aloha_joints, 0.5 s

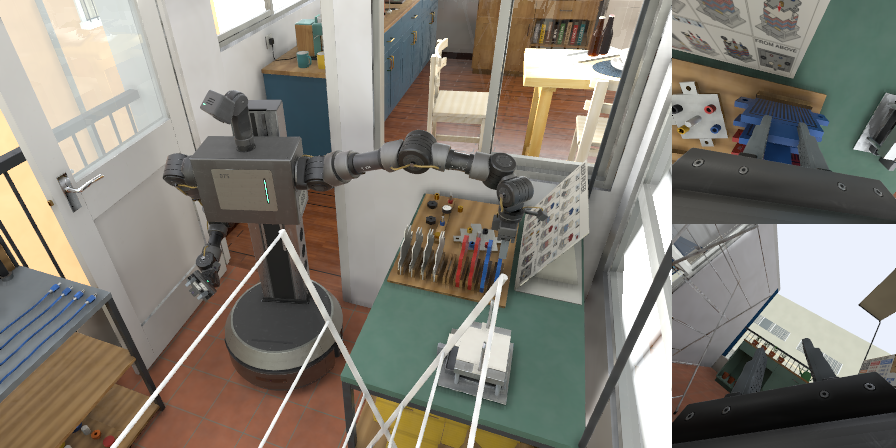R joints -33 -4 0 108 -21 47 116, 344 -173 712, 81 19 55, -31 -67 68, 50. L joints 145 54 115 45 44 69 43, 306 851 925, 0 0 -100, 97 -23 0, 36. Torso joints 552. Base. Camera 1454 572 1862, -79 -16 -59, -15 99 -6
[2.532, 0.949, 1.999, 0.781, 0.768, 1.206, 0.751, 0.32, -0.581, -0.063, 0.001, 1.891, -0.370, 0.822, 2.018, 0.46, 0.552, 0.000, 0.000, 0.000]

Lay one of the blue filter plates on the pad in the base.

[2.597, 0.909, 2.066, 0.690, 0.700, 1.366, 0.759, 0.01, -0.581, -0.063, 0.001, 1.890, -0.370, 0.822, 2.018, 0.46, 0.552, 0.000, 0.000, 0.000]
